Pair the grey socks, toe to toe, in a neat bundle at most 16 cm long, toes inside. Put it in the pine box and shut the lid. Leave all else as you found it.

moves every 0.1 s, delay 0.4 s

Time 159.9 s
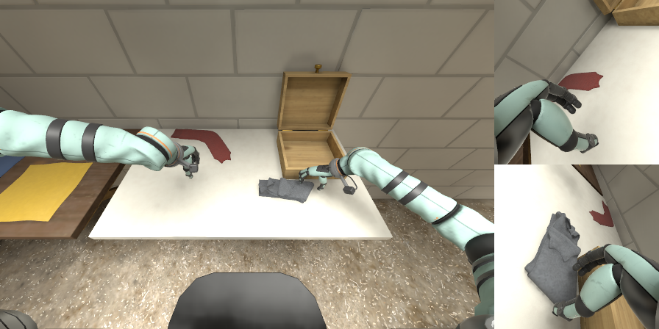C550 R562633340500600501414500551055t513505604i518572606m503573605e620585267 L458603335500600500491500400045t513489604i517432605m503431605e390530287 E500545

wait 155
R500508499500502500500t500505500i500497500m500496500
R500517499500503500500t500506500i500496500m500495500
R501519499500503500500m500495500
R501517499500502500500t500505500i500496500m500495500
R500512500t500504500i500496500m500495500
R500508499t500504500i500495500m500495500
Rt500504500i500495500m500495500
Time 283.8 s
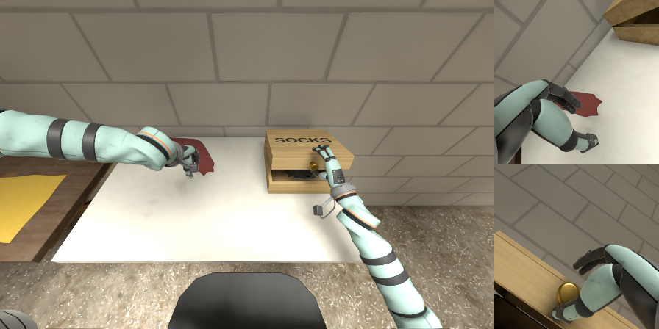C549 R556603340474545585500412547061t512502604i518576606m503576605e591622224 L458603335500600500491500400045t513489604i517432605m503431605e391530287 E500545

R500514498t501503500
R500514498
R500513497
R500510491
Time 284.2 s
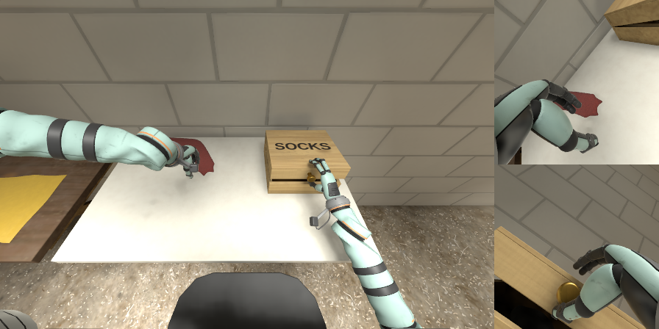C549 R556613338474545585500412547061t512503604i518576606m503576605e585623219 L458603335500600500491500400045t513489604i517432605m503431605e391530287 E500545

R500507484
R500503475t500500501
R500500471t500498500
R500499480
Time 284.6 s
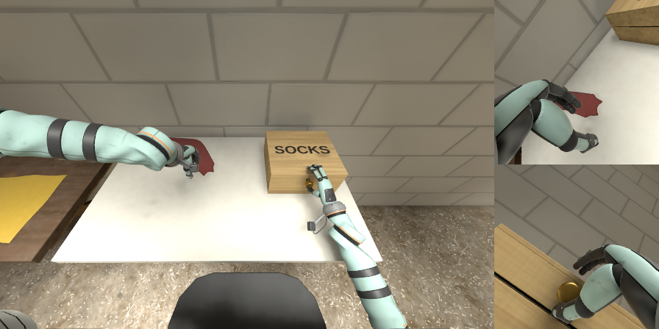C549 R556619336474545585500412547060t513504604i518576606m503576605e582624216 L458603335500600500491500400045t513489604i517432605m503431605e391530287 E500545

R500499493
hold
hold
hold
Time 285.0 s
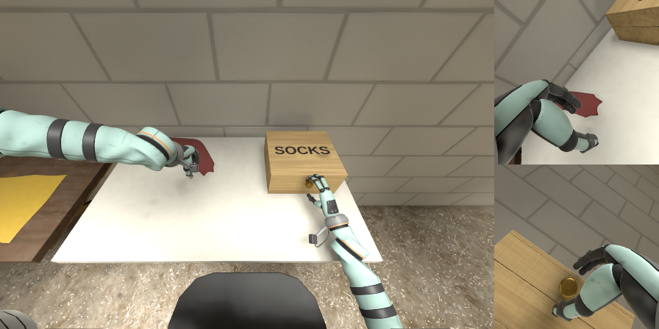C549 R556621326474545585500412547059t513504605i518576606m503576605e580622206 L458603335500600500491500400045t513489604i517432605m503431605e391530287 E500545

hold
hold
R501499498
hold
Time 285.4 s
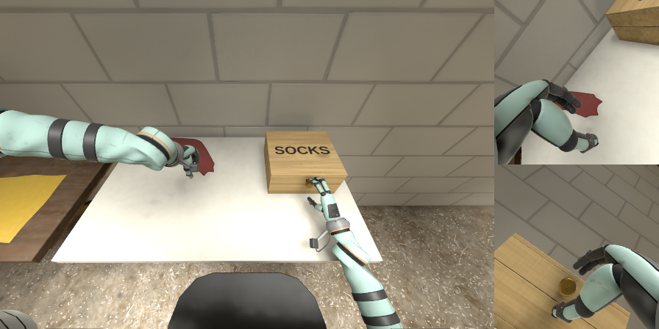C549 R556621326474545585500412547060t513503604i518576606m503576605e580622206 L458603335500600500491500400045t513489604i517432605m503431605e391530287 E500545

R500499499
hold
hold
hold
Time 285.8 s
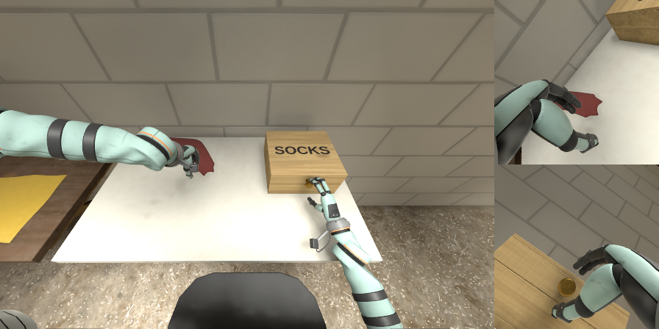C549 R556621326474545585500412547060t513503604i518576606m503576605e580622206 L458603335500600500491500400045t513489604i517432605m503431605e391530287 E500545

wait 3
B498500500
B487500500
B471500500
B458500500
B450500500
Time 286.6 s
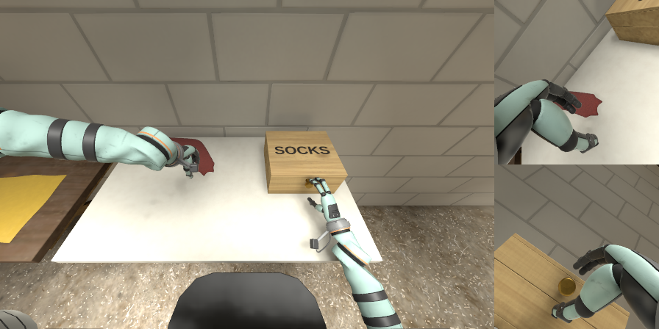C549 R556621326474545585500412547060t513503604i518576606m503576605e580622206 L458603335500600500491500400045t513489604i517432605m503431605e391530287 E500545

B448500500
B453500500
B465500500
B481500500
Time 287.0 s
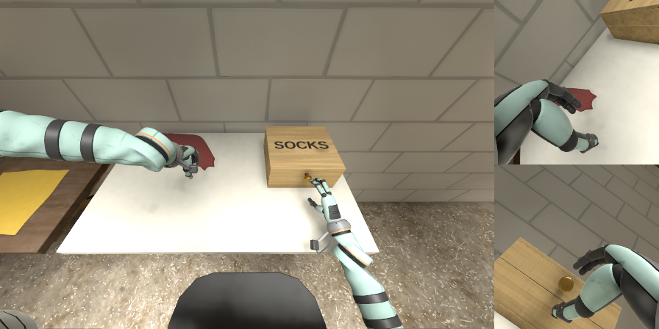C550 R556621324474546585500412547060t513503604i518576606m503576605e580621200 L458603333500600500491500400045t513489604i517432605m503431605e390530281 E500545

hold
hold
hold
hold
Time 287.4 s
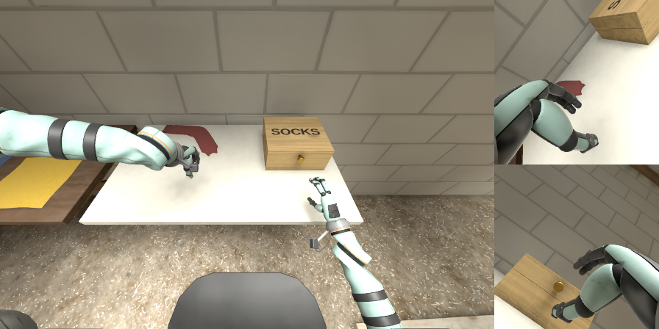C549 R556620327474544586500411546060t513503604i518576606m503576605e580622209 L458603337500600501491501400045t513489604i517432605m503431605e391531291 E500545

hold
hold
hold
hold
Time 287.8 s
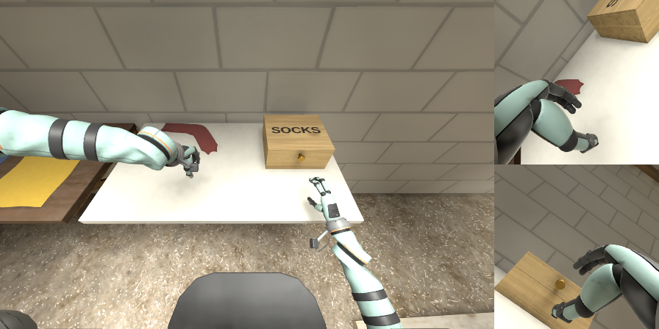C550 R556621325474546585500412547060t513503604i518576606m503576605e580622204 L458604335500600500491500400045t513489604i517432605m503431605e391530286 E500545

hold
hold
hold
hold
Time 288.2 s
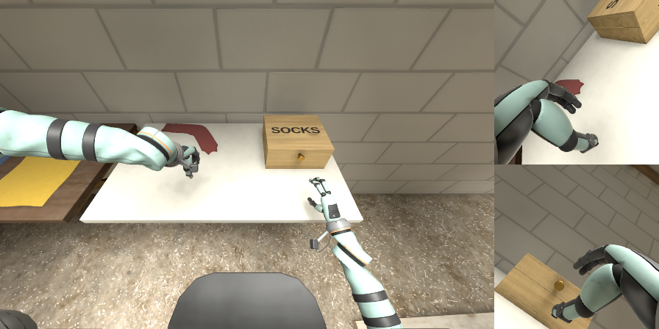C549 R556621326474545585500412547060t513503604i518576606m503576605e580622207 L458603336500600500491500400045t513489604i517432605m503431605e391531288 E500545

hold
hold
hold
hold
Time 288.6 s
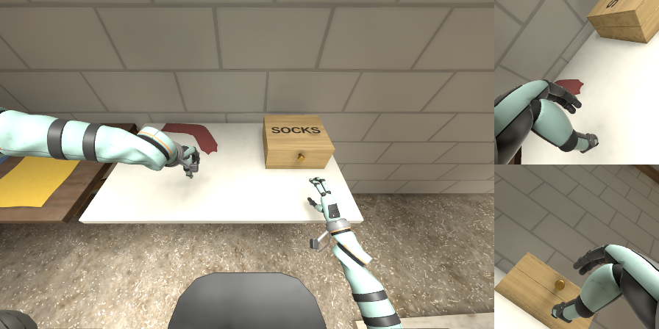C549 R556621326474545585500412547060t513503604i518576606m503576605e580622206 L458603335500600500491500400045t513489604i517432605m503431605e391530287 E500545

hold
hold
hold
hold
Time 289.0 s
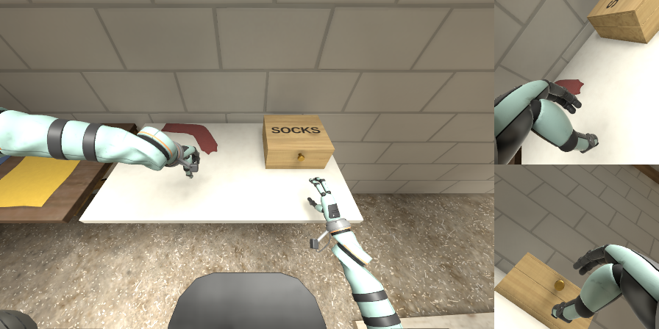C549 R556621326474545585500412547060t513503604i518576606m503576605e580622206 L458603335500600500491500400045t513489604i517432605m503431605e391530287 E500545

hold
hold
hold
hold
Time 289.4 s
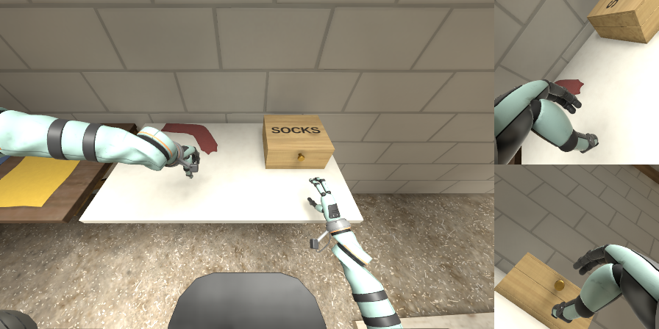C549 R556621326474545585500412547060t513503604i518576606m503576605e580622206 L458603335500600500491500400045t513489604i517432605m503431605e391530287 E500545

hold
hold
hold
hold
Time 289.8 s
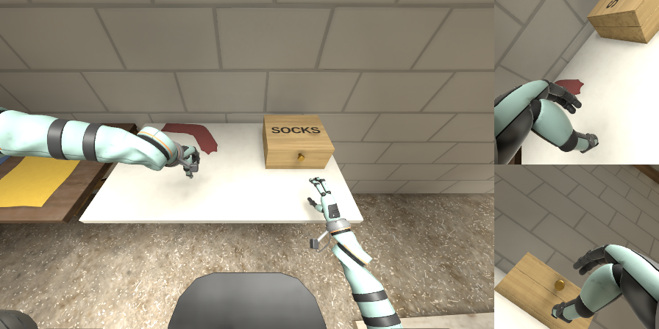C549 R556621326474545585500412547060t513503604i518576606m503576605e580622206 L458603335500600500491500400045t513489604i517432605m503431605e391530287 E500545

done
